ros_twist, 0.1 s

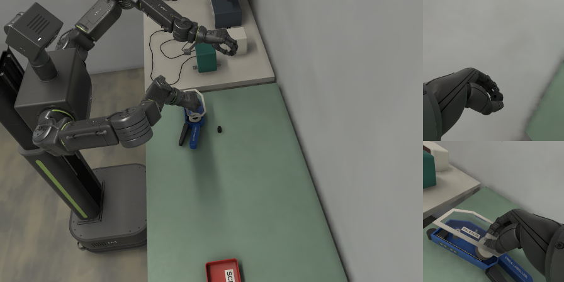R 506 15 85, 4 25 -97, 100 0 4, 7, tips 12 30 104, 20 50 105, 5 50 105, -8 35 47, -18 35 43. L 685 113 251, 63 -10 -77, -69 38 -62, 17, tips 13 -23 104, 20 -54 105, 5 -53 105, -9 -36 47, -18 -35 43. Base. Camera 538 -912 1080, 2 60 -80, 99 -12 -6

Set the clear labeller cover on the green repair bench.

right_twist: {linear: {x: 0.234, y: 0.018, z: 0.006}, angular: {x: 0.00, y: 0.00, z: 0.00}}
right_gripper: {position: 0.000}
right_thumb: {thumb_x: 0.000, thumb_y: 0.000, thumb_z: 0.000}
right_index: {index_x: 0.000, index_y: 0.000, index_z: 0.000}
right_middle: {middle_x: 0.000, middle_y: 0.000, middle_z: 0.000}
right_ring: {ring_x: 0.000, ring_y: 0.000, ring_z: 0.000}
right_little: {little_x: 0.000, little_y: 0.000, little_z: 0.000}
left_twist: {linear: {x: 0.000, y: 0.000, z: 0.000}, angular: {x: 0.00, y: 0.00, z: 0.00}}
left_gripper: {position: 0.002}
left_thumb: {thumb_x: 0.000, thumb_y: 0.000, thumb_z: 0.000}
left_index: {index_x: 0.000, index_y: 0.000, index_z: 0.000}
left_middle: {middle_x: 0.000, middle_y: 0.000, middle_z: 0.000}
left_ring: {ring_x: 0.000, ring_y: 0.000, ring_z: 0.000}
left_little: {little_x: 0.000, little_y: 0.000, little_z: 0.000}
cmd_vel: {linear: {x: 0.000, y: 0.000}, angular: {z: 0.00}}
